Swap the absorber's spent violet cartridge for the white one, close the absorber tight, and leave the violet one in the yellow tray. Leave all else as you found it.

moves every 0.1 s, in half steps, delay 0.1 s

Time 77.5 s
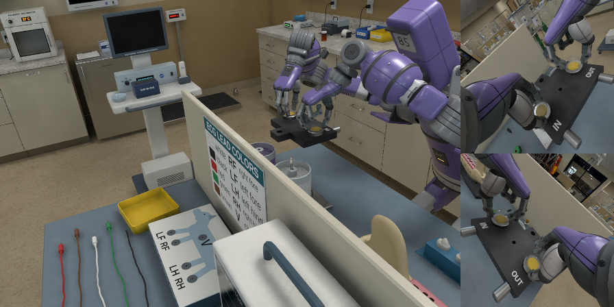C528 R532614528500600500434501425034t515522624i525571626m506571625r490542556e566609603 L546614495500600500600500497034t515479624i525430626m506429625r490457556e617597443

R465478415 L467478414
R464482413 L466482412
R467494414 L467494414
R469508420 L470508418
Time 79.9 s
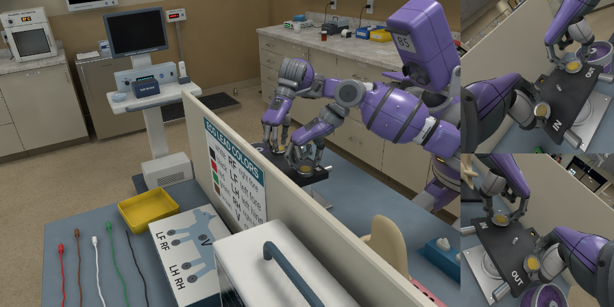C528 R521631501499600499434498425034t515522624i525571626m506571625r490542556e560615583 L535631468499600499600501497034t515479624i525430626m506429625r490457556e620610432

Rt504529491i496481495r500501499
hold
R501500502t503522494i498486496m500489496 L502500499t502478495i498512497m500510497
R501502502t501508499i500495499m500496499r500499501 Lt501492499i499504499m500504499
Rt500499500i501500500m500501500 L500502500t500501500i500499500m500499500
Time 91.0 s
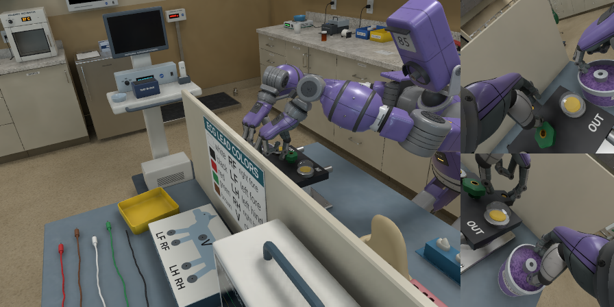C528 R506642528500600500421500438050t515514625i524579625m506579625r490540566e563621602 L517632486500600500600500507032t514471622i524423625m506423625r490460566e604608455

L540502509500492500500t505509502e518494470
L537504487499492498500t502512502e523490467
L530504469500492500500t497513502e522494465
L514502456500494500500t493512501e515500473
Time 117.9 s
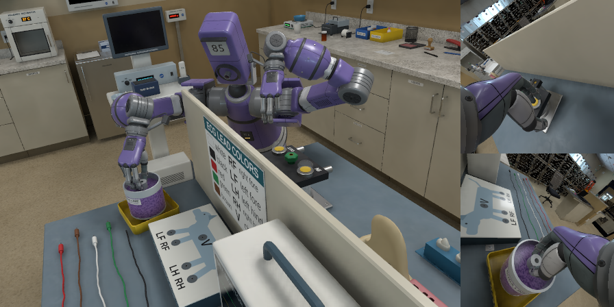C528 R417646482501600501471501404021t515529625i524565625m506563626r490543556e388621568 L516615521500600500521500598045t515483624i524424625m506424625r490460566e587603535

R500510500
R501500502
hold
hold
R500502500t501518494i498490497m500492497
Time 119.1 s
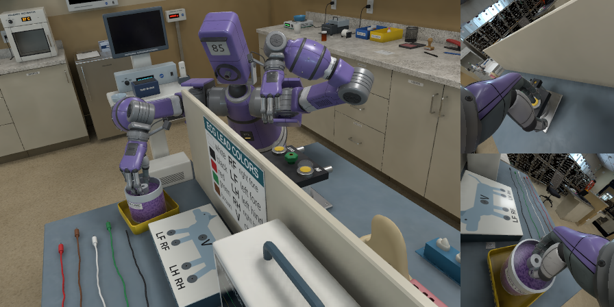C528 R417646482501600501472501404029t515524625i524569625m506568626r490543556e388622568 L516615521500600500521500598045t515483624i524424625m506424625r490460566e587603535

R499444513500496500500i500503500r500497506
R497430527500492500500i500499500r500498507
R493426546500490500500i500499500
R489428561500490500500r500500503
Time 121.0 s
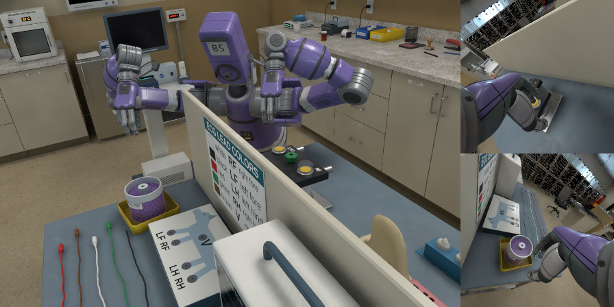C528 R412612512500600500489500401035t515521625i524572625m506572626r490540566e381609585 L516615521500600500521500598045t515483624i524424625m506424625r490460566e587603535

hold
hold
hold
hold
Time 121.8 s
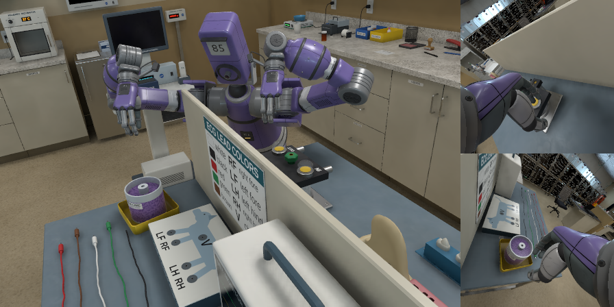C528 R412612512500600500489500401035t515521625i524572625m506572626r490540566e381609585 L516615521500600500521500598045t515483624i524424625m506424625r490460566e587603535

done
